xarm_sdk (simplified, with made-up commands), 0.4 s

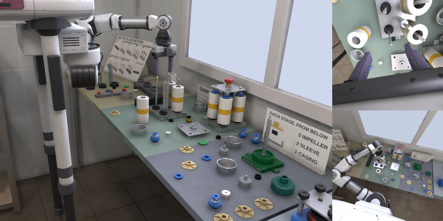R 646 107 245, 1 0 -100, 100 8 1, 68. Base. Camera -38 -1109 588, 47 80 -36, 87 -49 4
arm.set_servo_cartesian([646.3, 106.8, 244.5, 179.2, -0.2, 94.5])
arm.set_gripper_position(529)
base.move(0.0, 0.0, 0.0)

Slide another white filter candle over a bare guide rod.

arm.set_servo_cartesian([560.6, 106.9, 211.5, 179.8, 0.3, 94.6])
base.move(-0.1, 0.2, 0.0)
